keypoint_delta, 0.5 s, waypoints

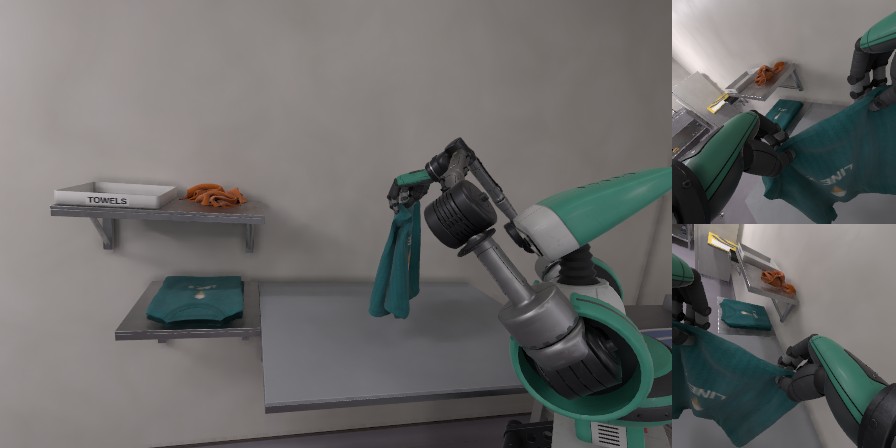R 253 133 1172, -23 97 -8, -90 -18 41, 3, tips 15 42 123, 24 59 126, 5 61 126, -12 57 120, -27 55 109. L 198 136 1030, -12 96 23, 90 21 -38, 2, tips 20 -42 123, 22 -61 127, 3 -57 126, -12 -51 122, -28 -52 109. Base. Camera 1354, 2 19 98, 100 -9 0

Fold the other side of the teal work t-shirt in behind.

R495488456467495521478492520t504527485i496481492m500489495r501499500l500501500 L480489464473493517483490515t500471485i497523490m501510495r500501500l500500500 B500500500
